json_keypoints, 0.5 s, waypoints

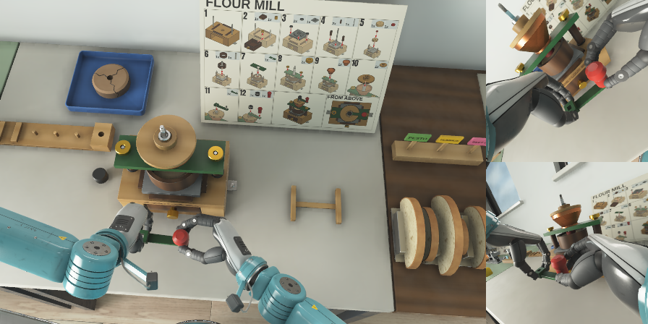R 327 -9 84, 5 90 -43, 97 6 23, 19, tips 15 29 124, 24 66 125, 6 60 125. L 332 79 72, 0 0 -100, -100 6 0, 19, tips 15 -29 124, 23 -63 125, 6 -63 125. Base. Camera 119 -123 918, 42 1 -91, 6 -100 2
{"right": {"points": [321.5, -117.7, 135.6, 308.6, -10.5, 79.8, 346.3, -8.3, 88.8], "thumb": [15.3, 28.8, 124.2], "index": [23.9, 65.5, 124.8], "middle": [6.2, 59.9, 124.7]}, "left": {"points": [332.2, 78.7, 191.9, 313.1, 80.3, 71.9, 351.8, 78.0, 72.0], "thumb": [14.9, -29.0, 124.2], "index": [23.3, -62.7, 125.3], "middle": [5.7, -63.0, 124.7]}, "base": [0.0, 0.0, 0.000]}

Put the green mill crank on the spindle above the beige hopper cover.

{"right": {"points": [382.6, -137.2, 322.5, 374.1, -29.3, 269.3, 397.2, -27.4, 274.9], "thumb": [16.2, 45.7, 119.3], "index": [23.1, 57.8, 122.8], "middle": [5.8, 52.0, 121.1]}, "left": {"points": [389.6, 59.2, 379.9, 377.5, 60.6, 260.0, 401.7, 59.8, 259.9], "thumb": [17.4, -46.9, 118.7], "index": [22.0, -53.0, 122.4], "middle": [6.3, -56.1, 121.9]}}
